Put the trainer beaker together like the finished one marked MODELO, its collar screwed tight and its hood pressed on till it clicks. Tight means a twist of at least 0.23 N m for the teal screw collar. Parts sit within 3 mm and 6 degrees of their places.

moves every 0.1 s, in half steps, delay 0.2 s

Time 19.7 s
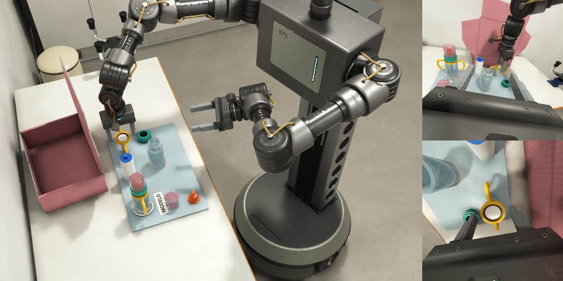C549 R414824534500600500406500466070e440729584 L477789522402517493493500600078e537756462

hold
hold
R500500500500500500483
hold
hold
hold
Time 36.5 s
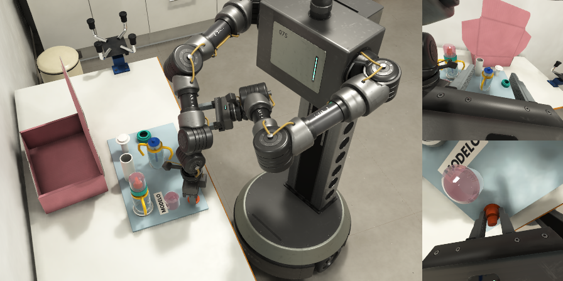C549 R477840480500600500511500599028e473741535 L477789522402517493493500600078e537756462

R445416564503428499500
R441420571501418498500
R438426572500412500500
R436428573500408500500e460428577
R434432577502408501500e460442582
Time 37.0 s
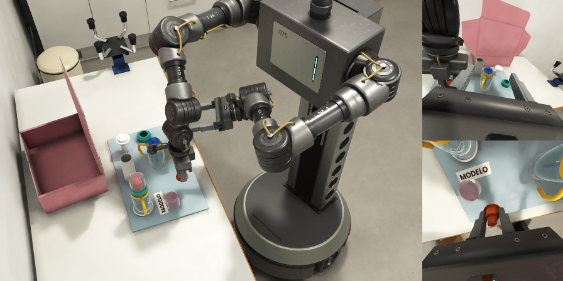C549 R467821492500600500465500594028e462722547 L477789522402517493493500600078e537756462

R434438579503412499500e461452586
R434450579501422498500e461470584
R435462575500436500500e463484580
R451486558500454500500
R469508536502472501500
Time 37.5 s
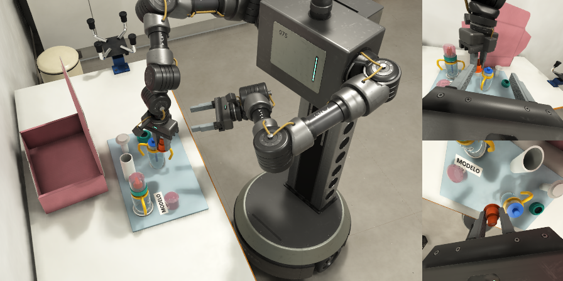C549 R452806511500600500411500546028e452708566 L477789522402517493493500600078e537756462

R487516515502486501500
hold
R500500500
hold
hold
